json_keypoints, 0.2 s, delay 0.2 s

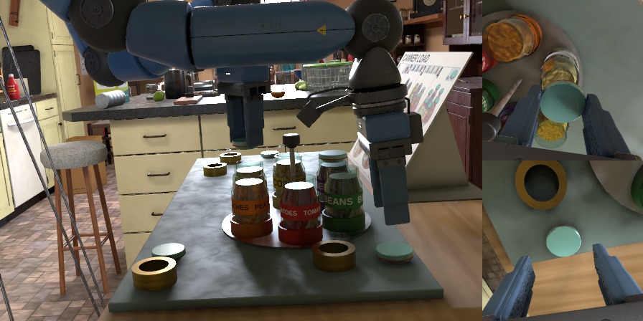R 666 -243 86, 10 -1 -100, 4 100 -1, 65. L 478 -30 151, 0 0 -100, -52 86 0, 46. Base. Camera 511 -881 290, -5 98 -20, 100 4 -7
{"right": {"points": [654.1, -241.7, 205.4, 663.9, -285.4, 86.2, 667.7, -200.6, 85.7]}, "left": {"points": [478.5, -30.6, 271.2, 461.1, -1.8, 151.3, 495.5, -58.5, 151.1]}, "base": [0.0, 0.0, 0.000]}

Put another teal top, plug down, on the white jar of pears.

{"right": {"points": [653.8, -240.9, 205.9, 663.7, -284.6, 86.7, 667.5, -199.8, 86.2]}, "left": {"points": [480.3, -35.5, 273.0, 464.2, -9.0, 153.0, 496.5, -62.4, 153.1]}, "base": [0.2, 0.1, 0.000]}
